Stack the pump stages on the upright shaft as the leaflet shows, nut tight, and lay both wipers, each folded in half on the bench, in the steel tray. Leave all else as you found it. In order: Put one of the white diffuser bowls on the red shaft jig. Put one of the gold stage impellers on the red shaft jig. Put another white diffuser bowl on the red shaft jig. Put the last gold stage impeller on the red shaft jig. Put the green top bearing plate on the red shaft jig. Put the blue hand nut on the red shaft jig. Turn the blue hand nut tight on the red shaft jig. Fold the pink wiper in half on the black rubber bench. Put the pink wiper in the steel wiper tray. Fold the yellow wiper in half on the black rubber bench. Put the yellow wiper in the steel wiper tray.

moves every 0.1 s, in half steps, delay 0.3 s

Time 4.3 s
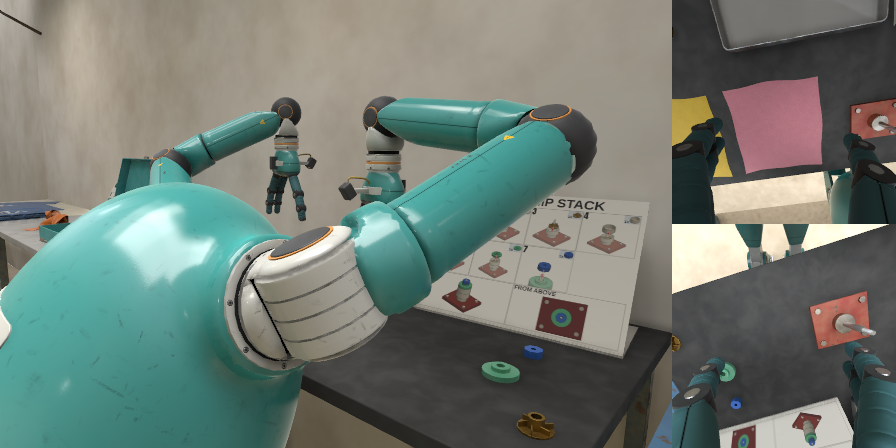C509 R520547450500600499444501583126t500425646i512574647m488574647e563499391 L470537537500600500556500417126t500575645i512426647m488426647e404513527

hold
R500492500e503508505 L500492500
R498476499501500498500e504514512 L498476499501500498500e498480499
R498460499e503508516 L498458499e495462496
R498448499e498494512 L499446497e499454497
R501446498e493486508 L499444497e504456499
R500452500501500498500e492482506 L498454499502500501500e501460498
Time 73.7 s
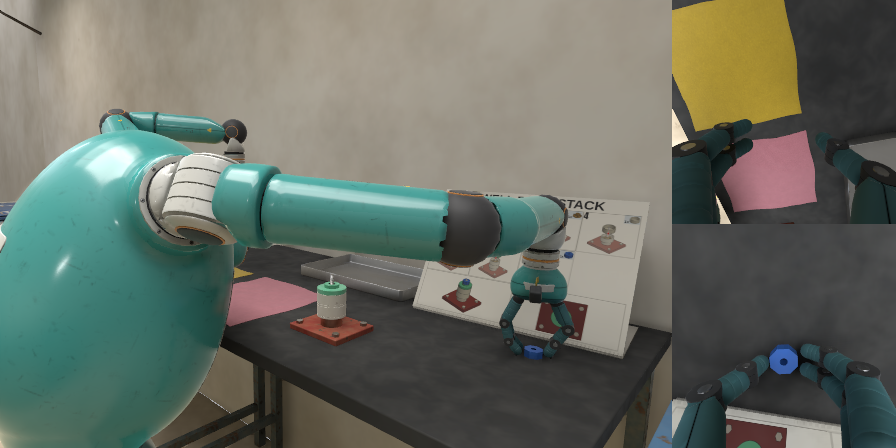C509 R588586450500600500408500539024t500480645i512523647m488519647e539524394 L429547581500600500586500552068t500543645i512458646m488458646e356487571

Rt500524488i500480492m500482492
Rt500534481i500474487m500475488
R503500499500498500500t500532482i500474489
R503480499500490500500i500473489m500475489
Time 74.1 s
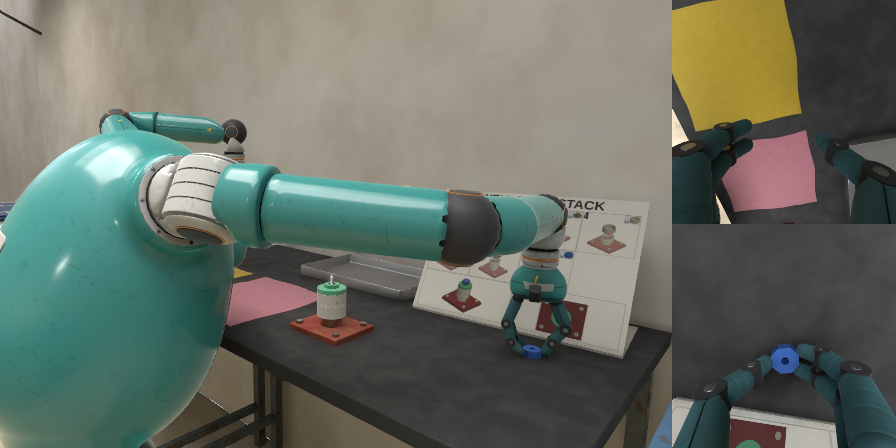C509 R588586450500600500408500540020t500482645i512521647m488517646e539524394 L430547581500600500586500552068t500543645i512458646m488458646e356487571

R498454499500478500500m500475488
R488424504501466498500
R472412510501456498500
R444426517498450499500
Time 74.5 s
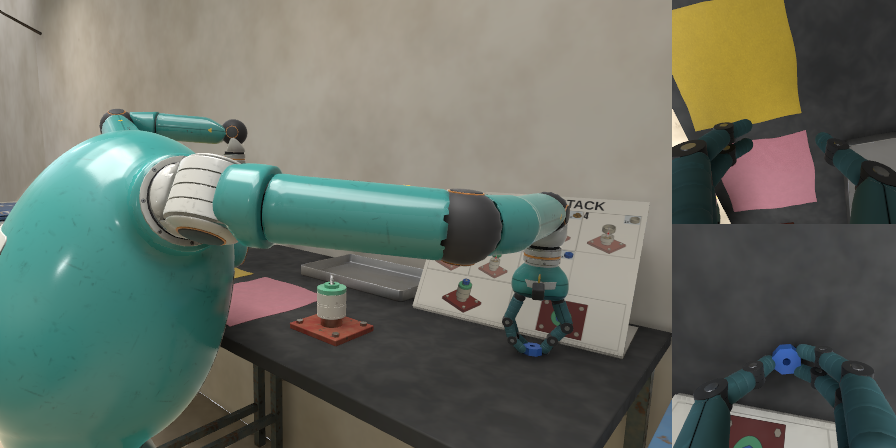C509 R588580449499600500404499529019t500483644i512521646m488517646e539522393 L430547581500600500586500552068t500543645i512458646m488458646e356487571

R418450526498450499500
R406466530499452502500
R403472532499454502500e495482484
R399474532499454502500
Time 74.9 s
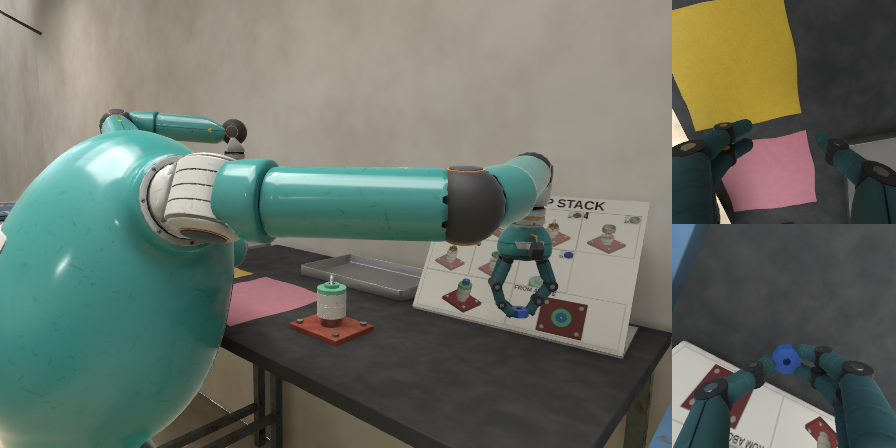C509 R574566454501600500400501493019t500483644i512521646m488517646e538516389 L430547581500600500586500552068t500543645i512458646m488458646e356487571

R399474532499456502500
R398474534499456502500
R400474535500456500500
R401478533500454500500
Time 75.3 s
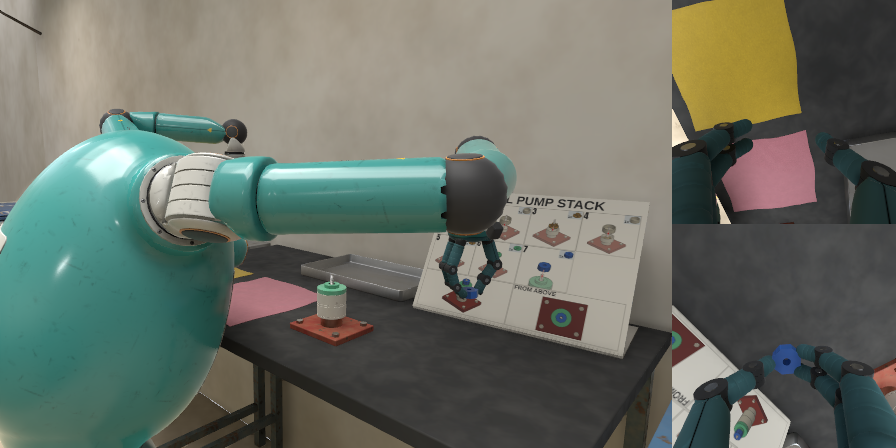C509 R555560459501600500407500464019t500483644i512521646m488517646e538512388 L430547581500600500586500552068t500543645i512458646m488458646e356487571

R398482534501454503500
R398488534499456502500
R396494533499456502500e507496551
R396500533499454502500
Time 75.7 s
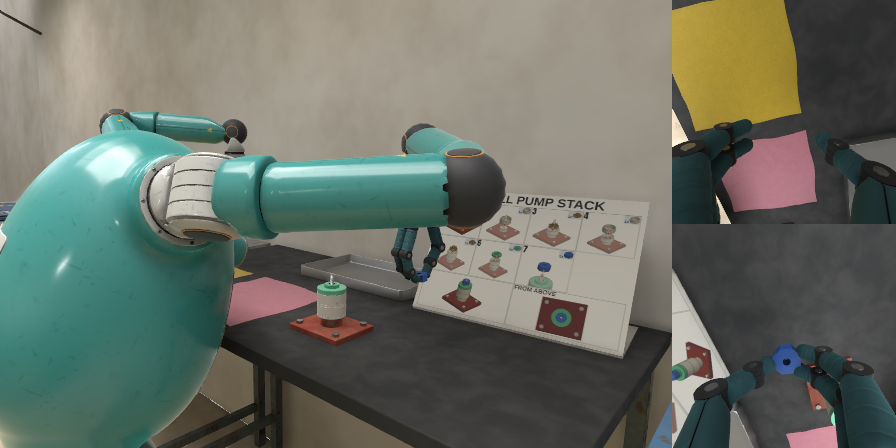C509 R534556466501600500424501435019t500483644i512521646m488517646e539512393 L430547581500600500586500552068t500543645i512458646m488458646e356487571

R396504533499454502500
R397506532499456502500
R402504531500458500500
R420504526500464500500e495488566
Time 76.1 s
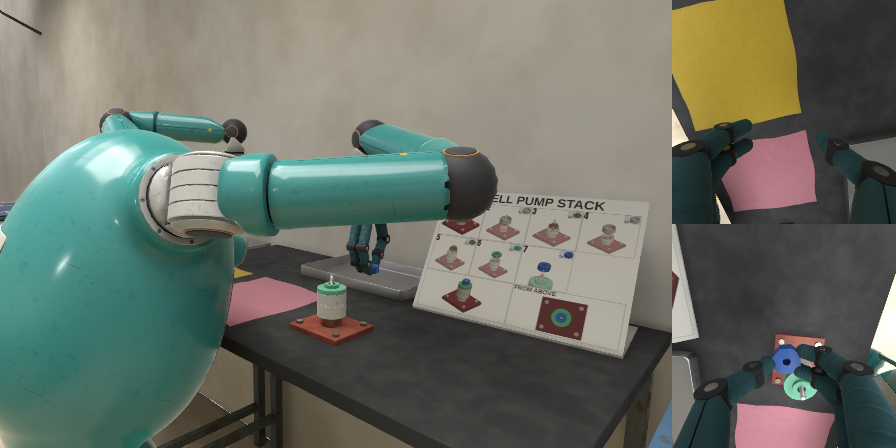C509 R508555474500600500454500411019t500483644i512521646m488517646e540512406 L430547581500600500586500552068t500543645i512458646m488458646e356487571

R441504521501474503500t500530484i500473488e494474544
R469502511501486503500e496480520
hold
hold
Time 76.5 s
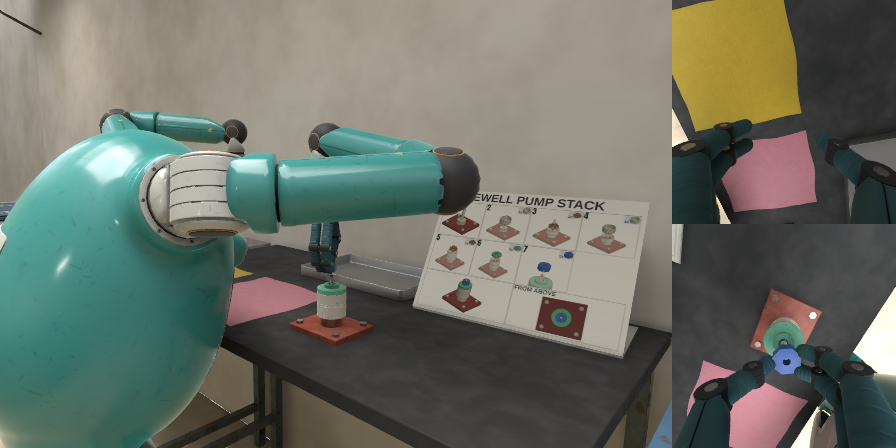C509 R494556479501600500474500403019t500483644i512521646m488517646e539509421 L430547581500600500586500552068t500543645i512458646m488458646e356487571

hold
R514500496
R525500494
R528504492
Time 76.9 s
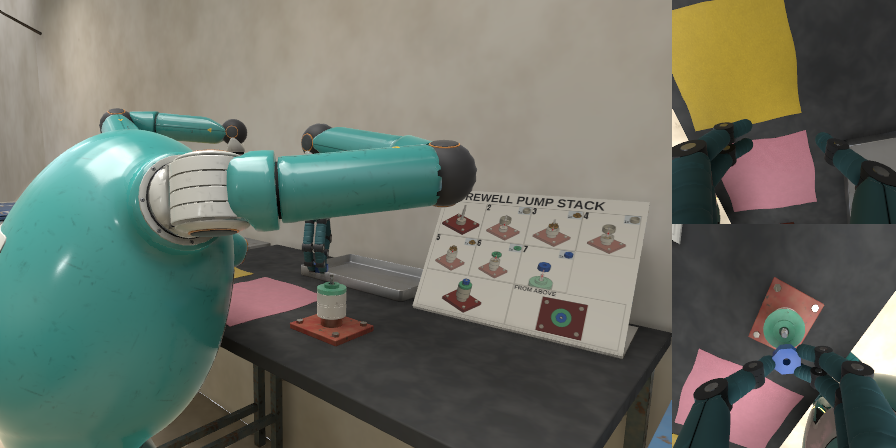C509 R493556479500600500477500403019t500483644i512521646m488517646e539509421 L430547581500600500586500552068t500543645i512458646m488458646e356487571

R523506495
R513508498
R504508501
R500510500
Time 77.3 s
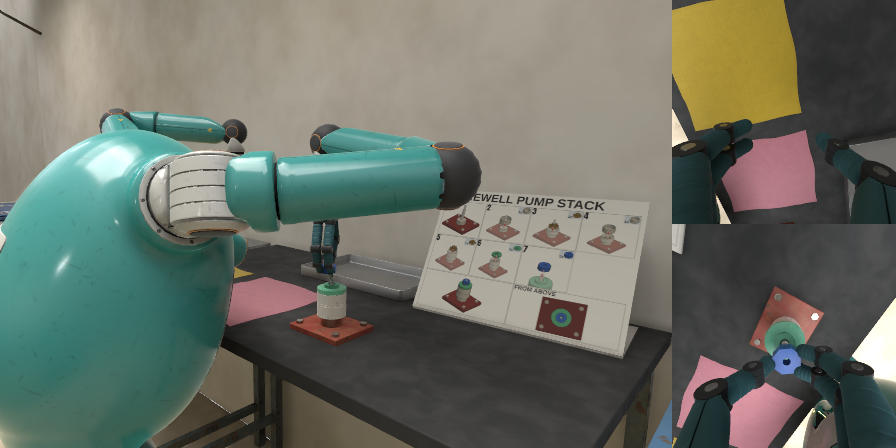C509 R498557478500600500476500403019t500483644i512521646m488517646e539510417 L430547581500600500586500552068t500543645i512458646m488458646e356487571

R500510500
hold
R500502500
hold
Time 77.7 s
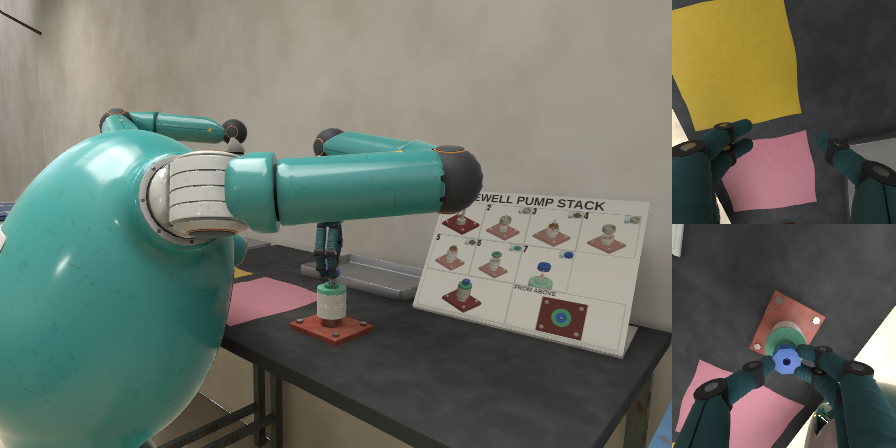C509 R498559478500600500476500403019t500483644i512521646m488517646e539511416 L430547581500600500586500552068t500543645i512458646m488458646e356487571

hold
R500506500
R500510500
R500512500
R502512501500508500500
R502508501500544500500
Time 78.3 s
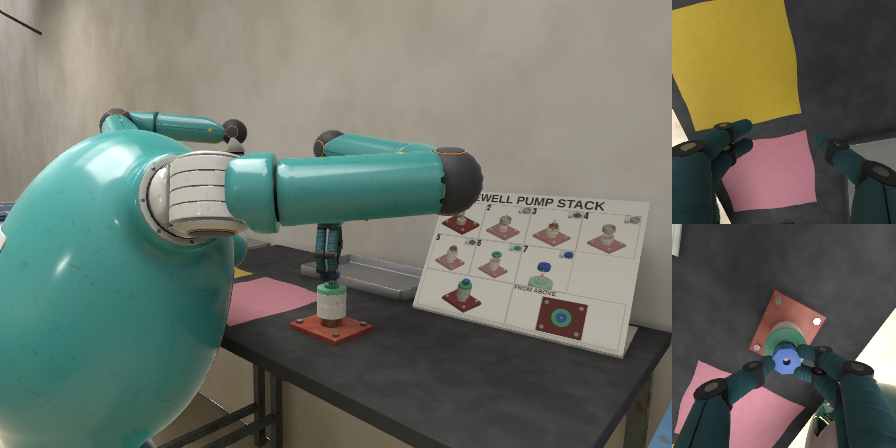C509 R498560478500600500476500403019t500483644i512521646m488517646e539512416 L430547581500600500586500552068t500543645i512458646m488458646e356487571

R504506501500582500500
R504506501500600500500
R504506499500604500500e502490494
R504506499502608501500
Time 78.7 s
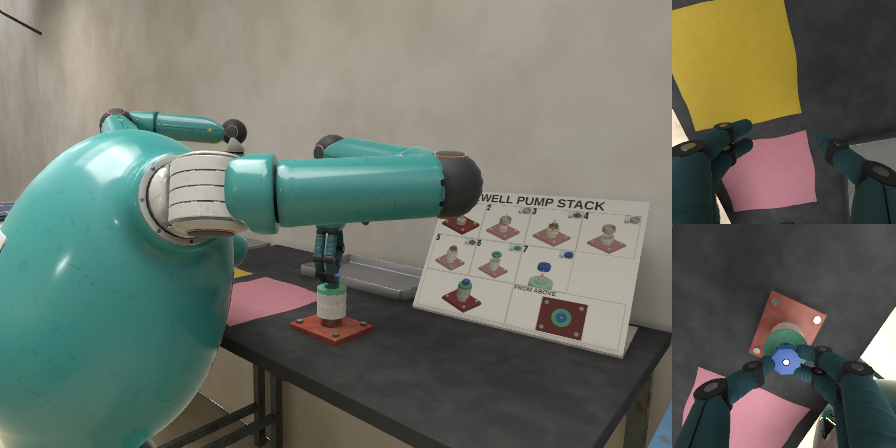C509 R498561478500600500456500410019t500482644i512521646m488517646e539512416 L429547581500600500586500552068t500543645i512458646m488458646e356487571

R504506499502608501500
R504504499500606500500
R504506499500606500500
R504506499500606500500e500490494
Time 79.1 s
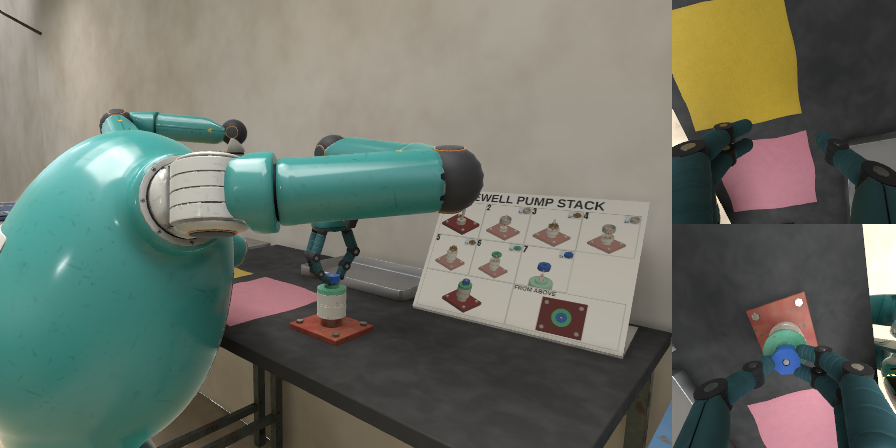C509 R499561478500600500406500466019t500482644i512521646m488517646e540510415 L430547581500600500586500552068t500543645i512458646m488458646e356487571

R503504497500606500500
R503506497500606500500
R503506497500606500500
R503506499500606500500e499486496
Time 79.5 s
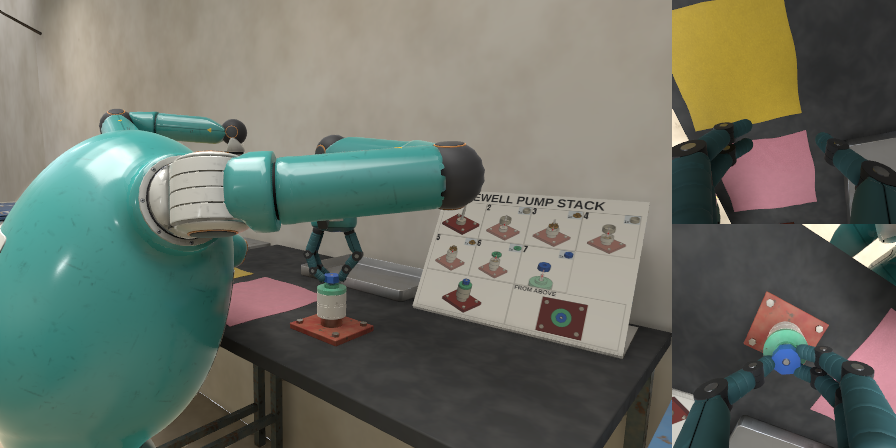C509 R499561477500600500413500550019t500482644i512521646m488517646e539508414 L429547581500600500586500552068t500543645i512458646m488458646e356487571

R503506499500606500500
R501506498499606502500
R501506498499606502500
R501506498500606500500
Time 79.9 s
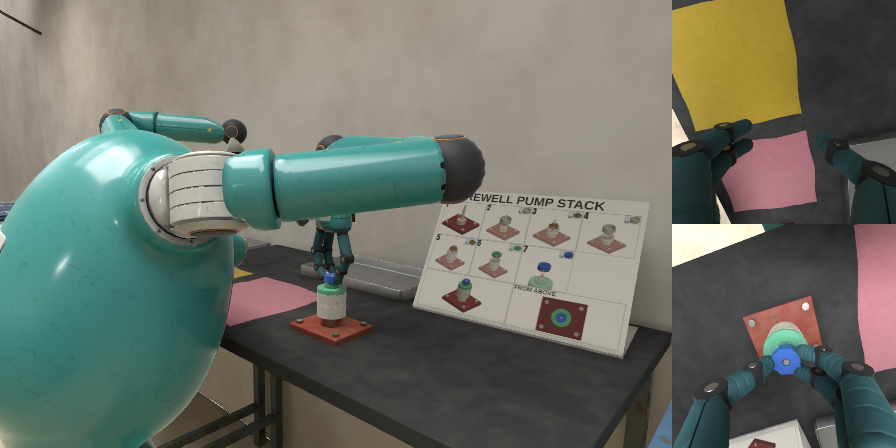C509 R499561477500600500472500596019t500482644i512521646m488517646e539505414 L429547581500600500586500552068t500543645i512458646m488458646e356487571

R501506498500606500500
R500506500500608500500e498484499
R500506500499606502500
R500506500499606502500
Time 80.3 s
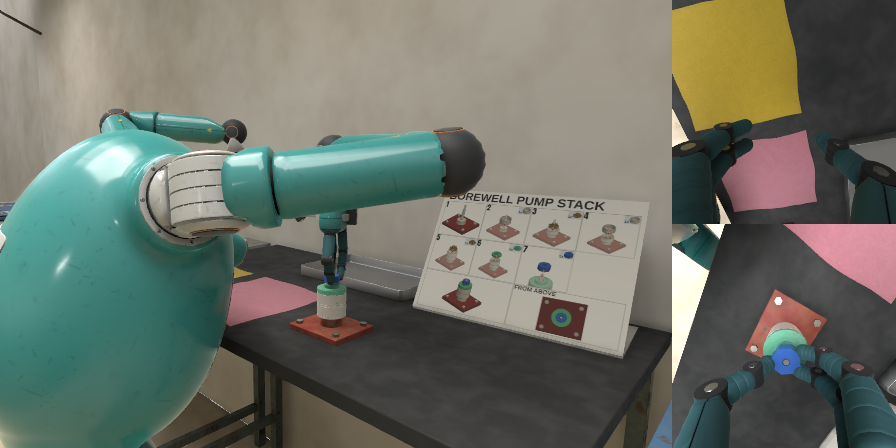C509 R499562476500600500539500592019t500482644i512521646m488517646e539504413 L429547581500600500586500552068t500543645i512458646m488458646e356487571

R500506500499608502500
R500506500500606500500
R499506502500606500500
R499506502499606502500e497486501
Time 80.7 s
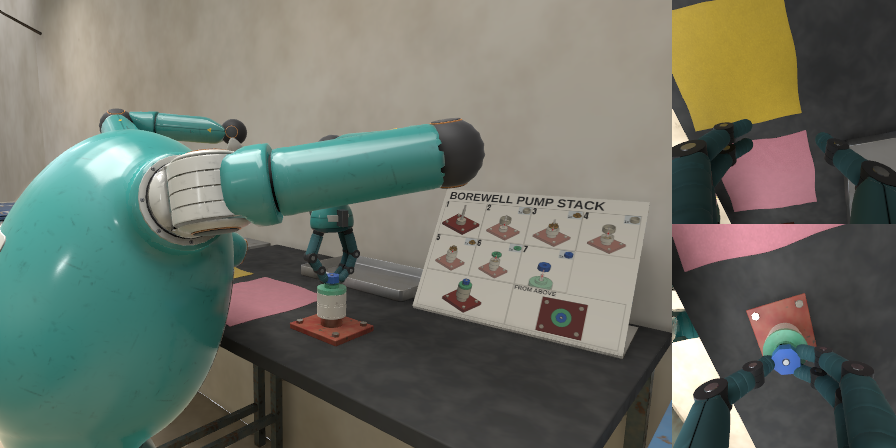C509 R498562476500600500596500529019t500482644i512521646m488517646e538501414 L429547581500600500586500552068t500543645i512458646m488458646e356487571

R501506503501598503500
R502506501499564502500
R502506501500526500500
hold
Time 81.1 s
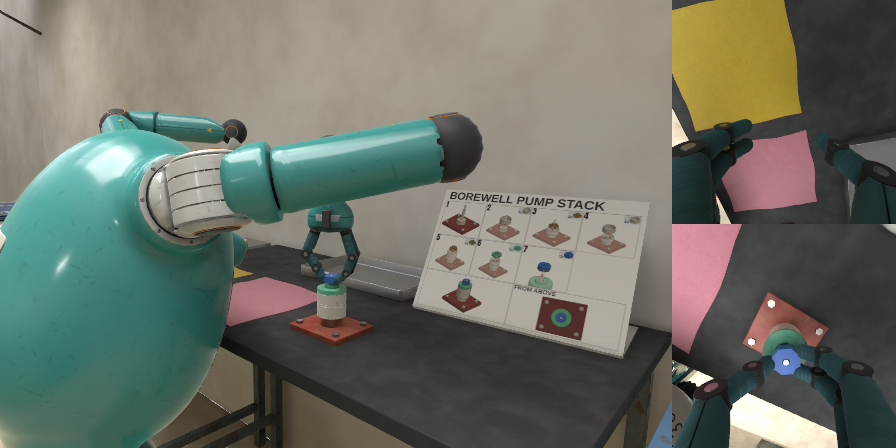C509 R498562477500600500593500464019t500482644i512521646m488517646e538498414 L430547581500600500586500552068t500543645i512458646m488458646e356487571

hold
R503506499499498502500t500524489i500479492m500481492
Rt500508497i500493498m500493498
R503506499500496500500t500499500i500501500m500501500
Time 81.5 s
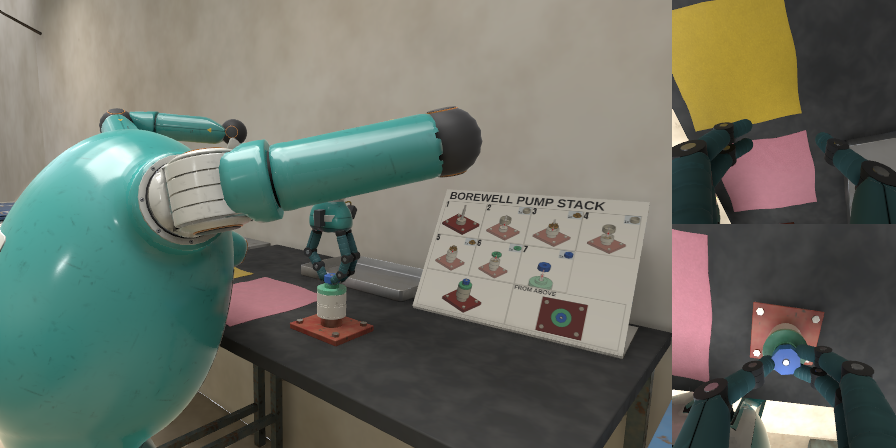C509 R498562477501600500584500446019t500482644i512521646m488517646e538498414 L429547581500600500586500552068t500543645i512458646m488458646e356487571

R503506499500488500500t500498500i500502500m500502500
R503506499500452500500t500498500i500503500m500503500
R503504499500416500500t500497500i500504500m500504500
R504500499500398500500i500503500m500504500
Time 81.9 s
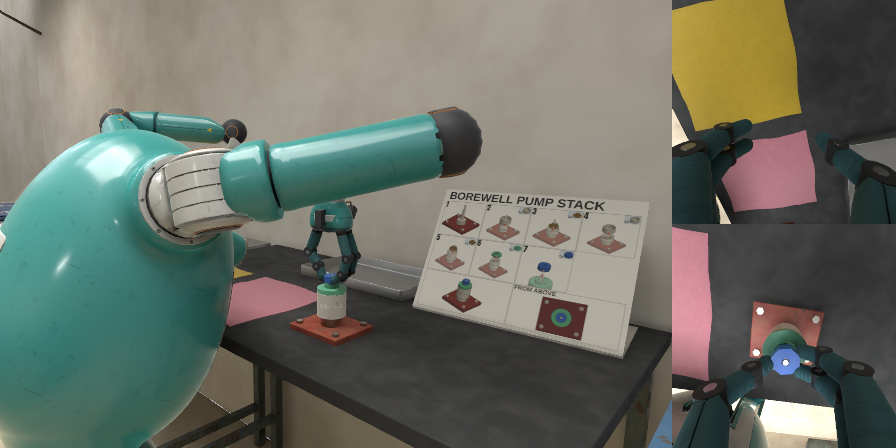C509 R498562477500600500587500451024t500479645i512522646m488518646e538498414 L430547581500600500586500552068t500543645i512458646m488458646e356487571

R504500499500396500500i500501500m500503500
R504500501501396498500m500501500e500504500
R502500501501396498500i500499500
R502498501498394499500m500501500
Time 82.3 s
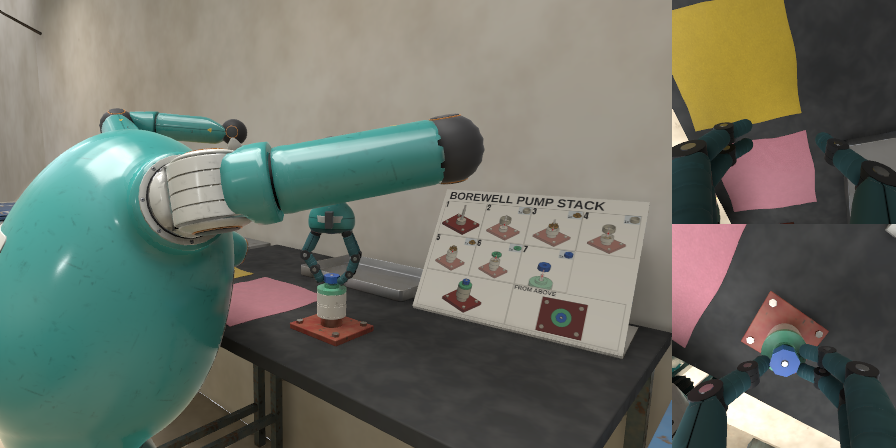C509 R499562477500600500599500517031t500476645i512525646m488522646e539501413 L430547581500600500586500552068t500543645i512458646m488458646e356487571

R502500501498394499500
R501500503500396500500
R499500502501396498500t500499500m500501500
R500500500501394498500i500501500m500502500
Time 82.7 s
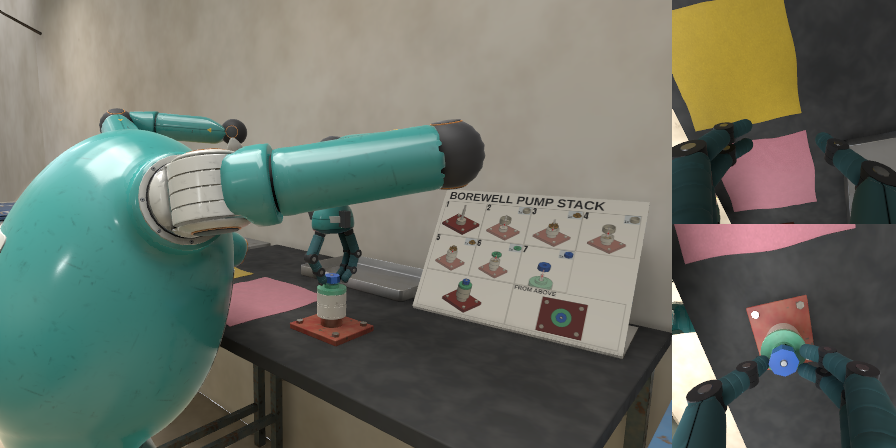C509 R499562477500600500558500581031t500476645i512525646m488523646e539503414 L430547581500600500586500552068t500543645i512458646m488458646e356487571

R500500500500394500500t500499500
R499500502498394499500e501504504
R499500502499396497500t500499500
R500500500501396498500
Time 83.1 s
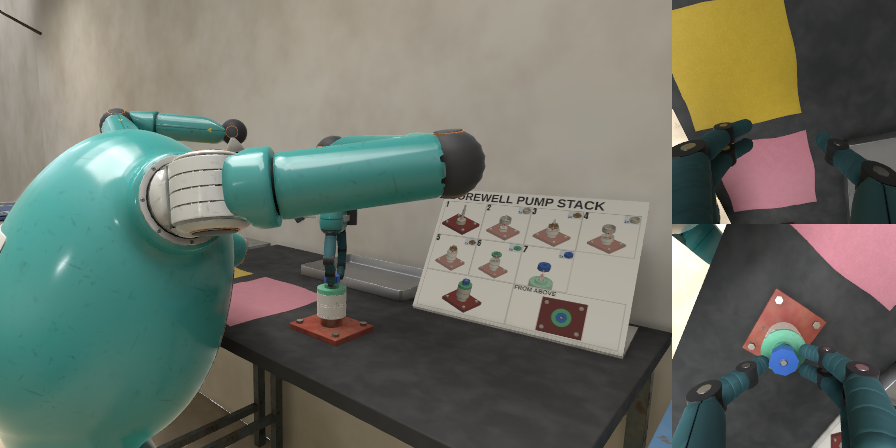C509 R499562477500600500484500599033t500475645i512525646m488525646e539506414 L430547581500600500586500552068t500543645i512458646m488458646e356487571

R500500500500396500500t500499501m500501501
R500500500500394500500
R499500502501394498500
R497500501499394497500
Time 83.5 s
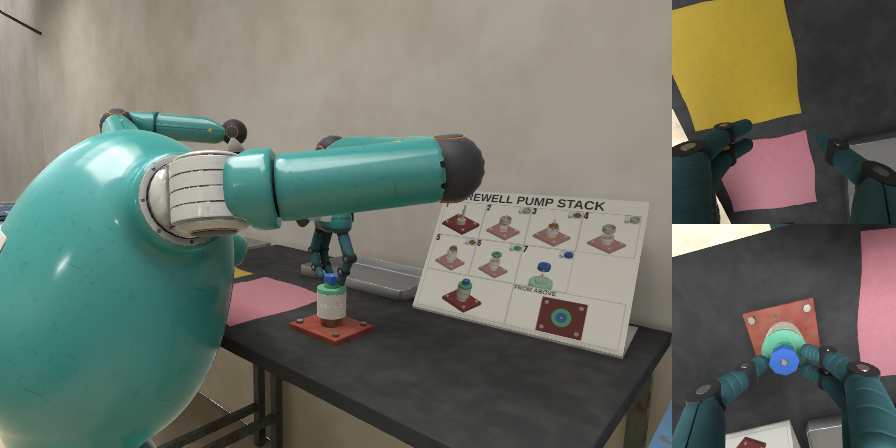C509 R499562477500600500419500559034t500474645i512525646m488525646e539508414 L430547581500600500586500552068t500543645i512458646m488458646e356487571

R497500501499396497500e501504504
R500500500500396500500
R501500498500396500500
R499500497500396500500
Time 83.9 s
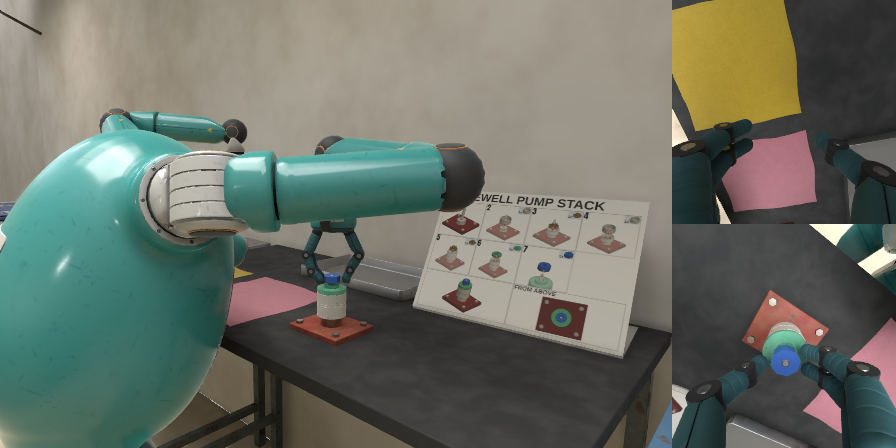C509 R499562477500600500401500485035t500473646i512525646m488526647e539510415 L430547581500600500586500552068t500543645i512458646m488458646e356487571

R498500499501396498500
R500500500501394498500
R500500500499394497500e501502503
R498500499499394497500
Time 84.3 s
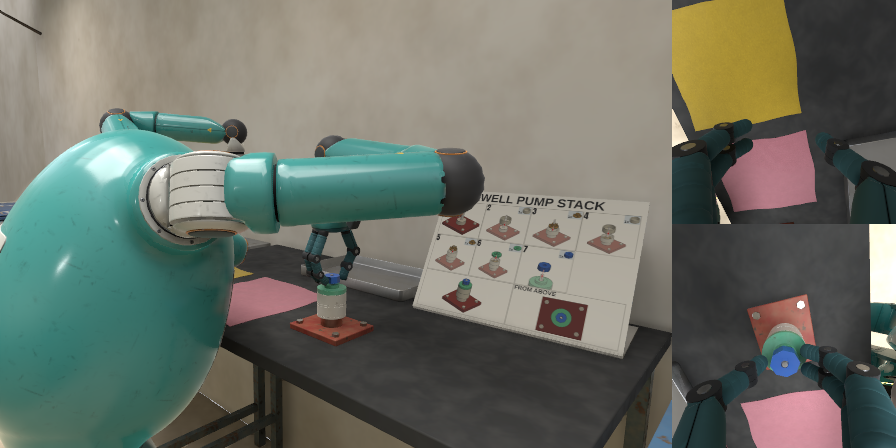C509 R499562477499600500432500427035t500473646i512525646m488526647e540512415 L430547581500600500586500552068t500543645i512458646m488458646e356487571

R498500499500402500500
R500500500500438500500
hold
R500500500
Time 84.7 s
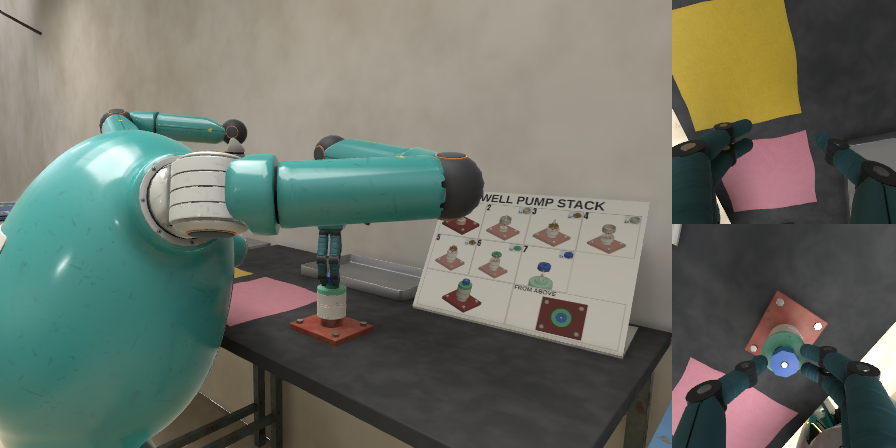C509 R498562477500600500512500401035t500473646i512525646m488526647e540514416 L430547581500600500586500552068t500543645i512458646m488458646e356487571

hold
Rt500505500i500497501m500495500
Rt500513500i500489501m500487500
R500500500500504500500i500488500
R500500500500508500500t500502499i500499499m500499499
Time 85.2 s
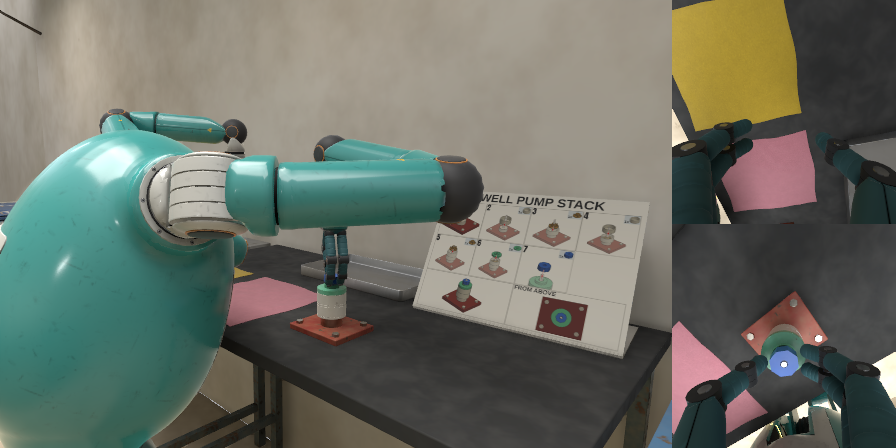C509 R498562477500600500522500402035t500474646i512525646m488526647e540514416 L430547581500600500586500552068t500543645i512458646m488458646e356487571

R501500498500518500500t500509495i500495497m500496497
R501502498499552502500t500520490i500487494m500487494
R500500500499584502500t500530484i500479491m500479491
R501498498500602500500t500532482i500477490m500478490
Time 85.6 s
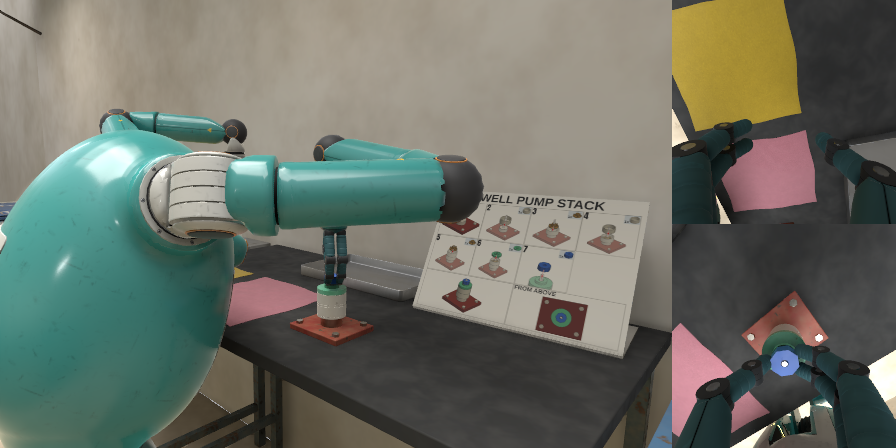C509 R498561477500600500517500401024t500478647i512520647m488519647e540514416 L430547581500600500586500552068t500543645i512458646m488458646e356487571

R501498498500606500500t500533482i500475489m500477490e499484497
R501498498500606500500
R500498500500604500500
R500498500501606503500
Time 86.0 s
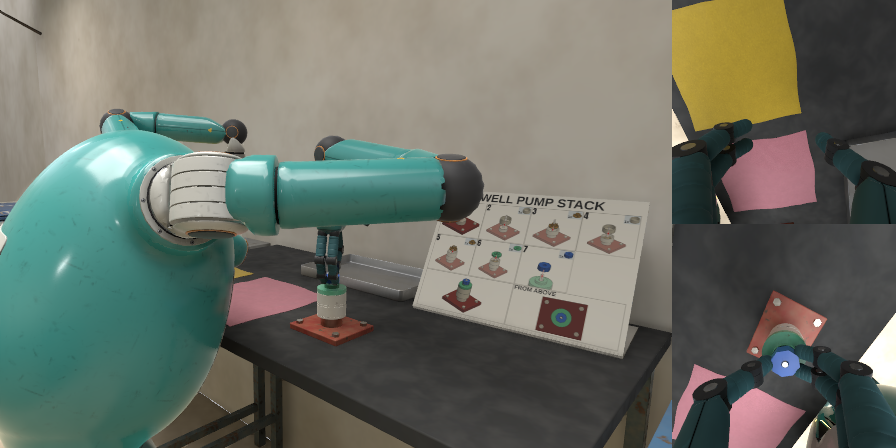C509 R498562477500600500457500410020t500481645i512519646m488517645e540512416 L430547581500600500586500552068t500543645i512458646m488458646e356487571

R498496499501606503500
R498496499500604500500e501486498
R500498500500604500500
R500496500500604500500
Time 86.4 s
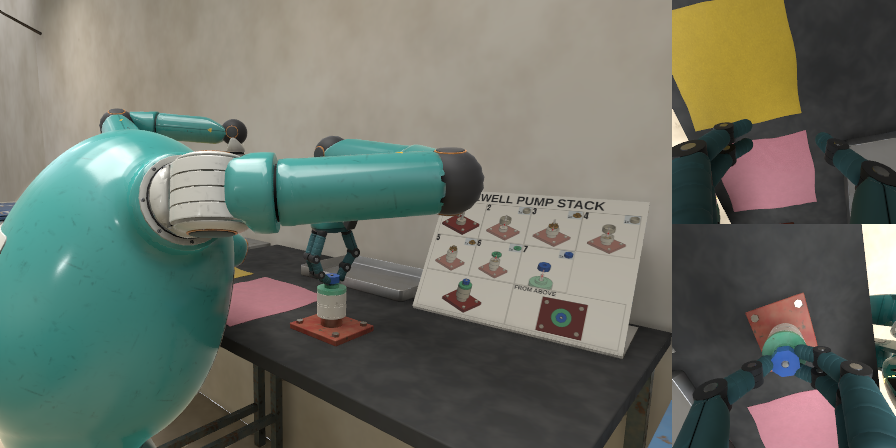C509 R499562477500600500403500475020t500481645i512519646m488517646e540511415 L430547581500600500586500552068t500543645i512458646m488458646e356487571

R500496500502604501500e499486496
R500498500502606501500
R500496500500606500500
R499496502499604502500e498484499
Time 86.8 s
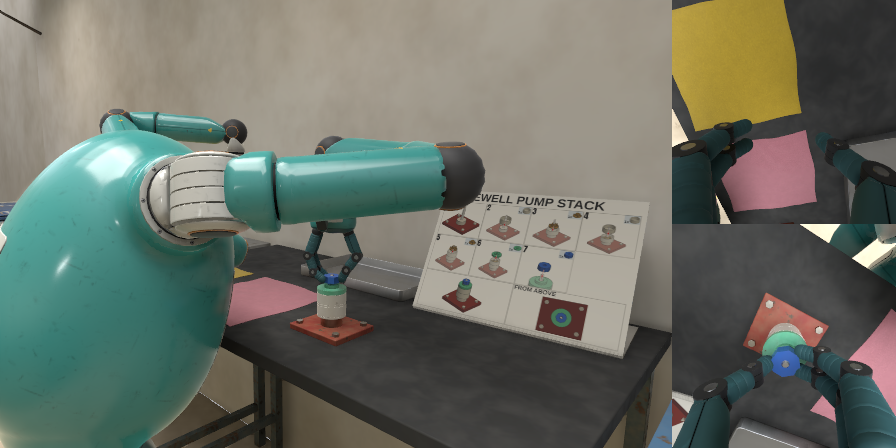C509 R499562477500600500409500541020t500481645i512519646m488517646e539508415 L430547581500600500586500552068t500543645i512458646m488458646e356487571

R499496502501606503500
R502496501502606501500
R502496501500604500500
R502496501500604500500
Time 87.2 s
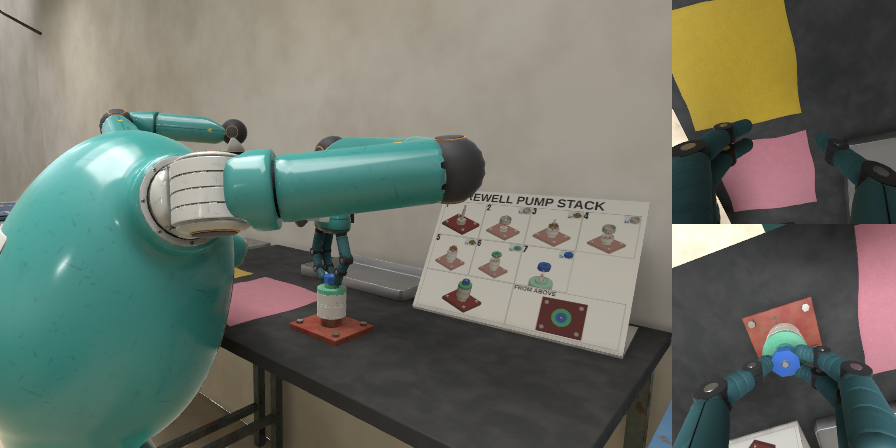C509 R499562477500600500464500593020t500481645i512519646m488517646e539505414 L430547581500600500586500552068t500543645i512458646m488458646e356487571

R502496501500606500500e499484497
R502496501500604500500
R502496501500604500500
R502496501502604501500e497482495
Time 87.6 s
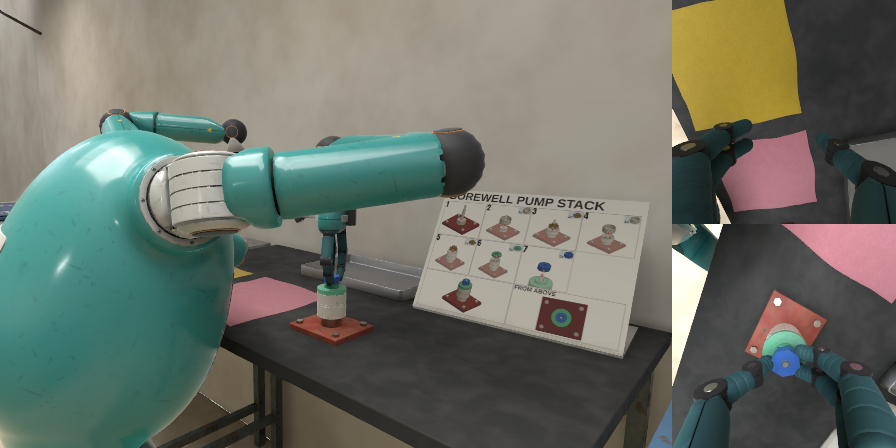C509 R498562477500600500540500592020t500481645i512519646m488517646e539503414 L430547581500600500586500552068t500543645i512458646m488458646e356487571

R502496501502604501500
R503496499500606500500
R503496499499606502500
R503496499499606502500
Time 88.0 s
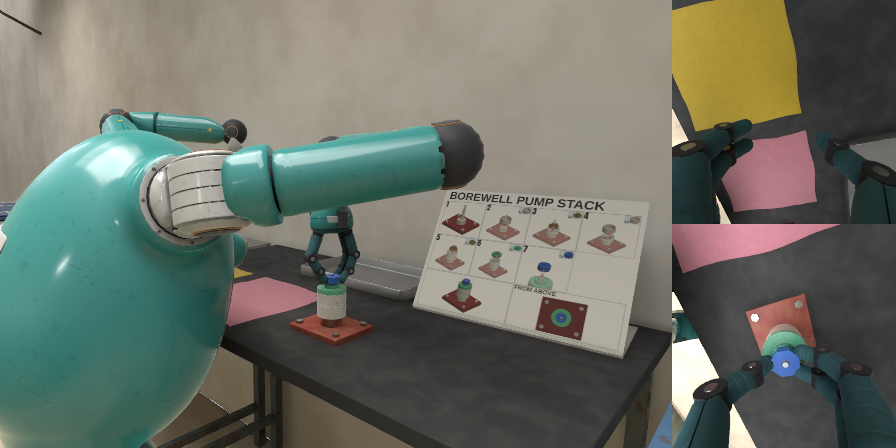C509 R498562477500600500592500538020t500481645i512519646m488517646e538500414 L430547581500600500586500552068t500543645i512458646m488458646e356487571

R503496499500598500500
R503496499500562500500
R503496499500524500500e496486499
hold
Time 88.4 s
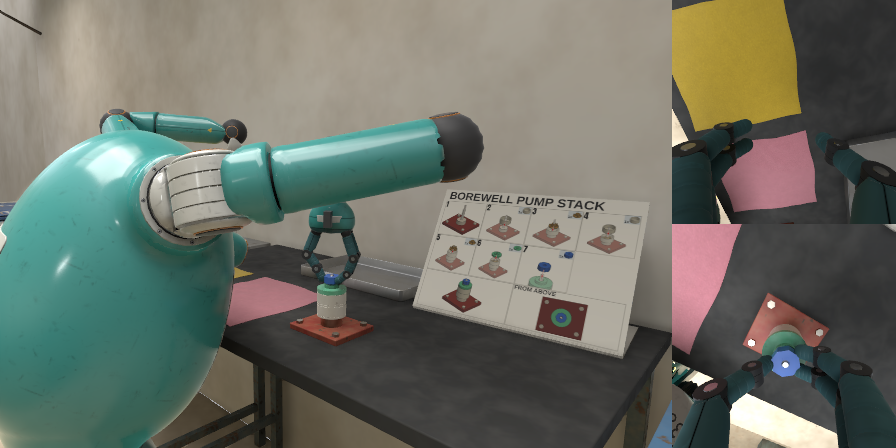C509 R498562477500600500589500455020t500481645i512519646m488517646e538499414 L430547581500600500586500552068t500543645i512458646m488458646e356487571

hold
R501496496500498500500t500525488i500481493m500482493
R501496496500496500500t500509497i500493498m500494498
R501496496500494500500t500499500i500501500m500501500
